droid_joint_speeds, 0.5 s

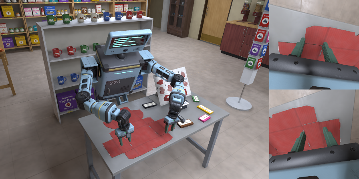R joints 106 25 -80 66 83 -88 34, 627 -174 107, -2 8 -100, 10 -99 -9, 50. L joints 105 31 -87 74 84 -77 50, 606 186 61, 2 -11 -99, 13 -99 11, 50. Torso joints 390. Base. Camera 1466 -546 1014, -78 39 -49, 43 90 4

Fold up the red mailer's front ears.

[-0.10, -0.19, 0.01, -0.46, -0.04, 0.15, -0.31, 0.54, 0.00, 0.00, 0.00, -0.01, 0.00, 0.00, 0.00, 0.54, 0.000, 0.000, 0.000, 0.000]
